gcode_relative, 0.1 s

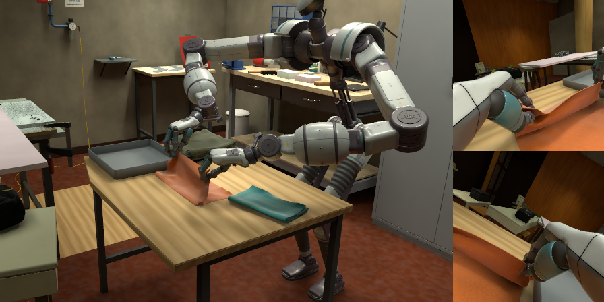R 761 -115 814, 38 11 -92, 92 4 39, 0, tips 19 51 153, 31 61 155, 5 63 156. L 769 159 808, 25 -52 -82, -90 18 -39, 0, tips 23 -54 151, 32 -71 155, 7 -64 152. Base. Camera 1519 1389 1372, -53 -79 -31, -83 55 3

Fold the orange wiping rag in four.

T1 G91 G1 X-7.0 Y0.0 Z-4.6 A-0.2 B-1.1 C0.2 S0.0
T2 G91 G1 X-6.0 Y0.0 Z-4.3 A0.1 B-1.3 C-0.8 S0.0
